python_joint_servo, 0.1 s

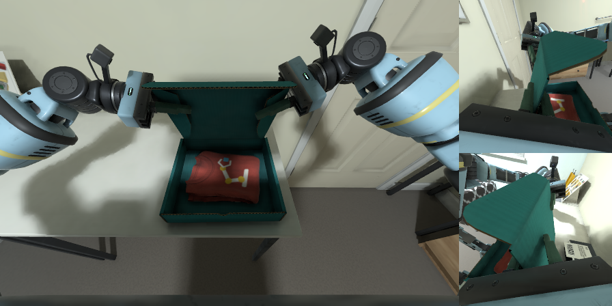R joints 111 39 -60 91 132 -69 -76, 538 -63 233, -17 90 -39, 88 32 34, 32. L joints 102 51 -57 104 135 -47 -76, 543 98 233, 9 -98 -20, -92 -1 -38, 9. Torso joints 276. Base. Head 0 49. Camera 231 0 424, 66 0 -75, 0 -100 0
right.servo_j([1.945, 0.685, -1.052, 1.588, 2.305, -1.197, -1.329])
right.gripper.move(0.032)
left.servo_j([1.786, 0.899, -0.999, 1.815, 2.350, -0.824, -1.327])
left.gripper.move(0.009)
torso.move(0.276)
base.move(0.000, 0.000, 0.000)
head.move(0.000, 0.850)

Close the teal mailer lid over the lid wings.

right.servo_j([1.910, 0.718, -1.035, 1.640, 2.295, -1.113, -1.299])
right.gripper.move(0.026)
left.servo_j([1.787, 0.898, -0.998, 1.810, 2.353, -0.832, -1.330])
left.gripper.move(0.005)
